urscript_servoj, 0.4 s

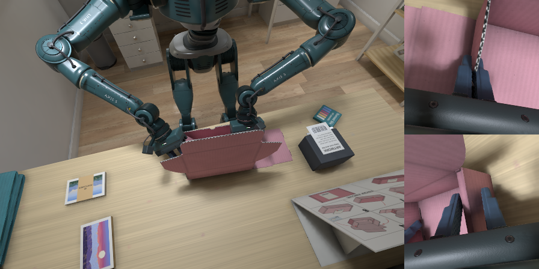R joints 81 46 -112 100 43 -26 92, 545 -137 63, 55 41 -73, 1 -87 -49, 28. L joints 80 27 -114 99 39 -61 95, 514 95 23, 53 0 -85, 0 -100 0, 3. Torso joints 421. Base. Camera 814 -71 697, -51 1 -86, 14 99 -7
servoj([1.4059, 0.8027, -1.9469, 1.7441, 0.7569, -0.4585, 1.6135]) # right
rq_move(191) # right
servoj([1.3949, 0.4631, -1.9958, 1.7207, 0.6886, -1.0649, 1.6554]) # left
rq_move(248) # left
set_torso([0.421])
set_base([0.000, 0.000, 0.0000])

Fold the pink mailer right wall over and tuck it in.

servoj([1.3994, 0.7515, -1.9513, 1.7275, 0.7318, -0.5483, 1.6192]) # right
rq_move(193) # right
servoj([1.3848, 0.4575, -1.9995, 1.7068, 0.6787, -1.0541, 1.6584]) # left
rq_move(246) # left
set_base([0.000, 0.000, 0.0003])
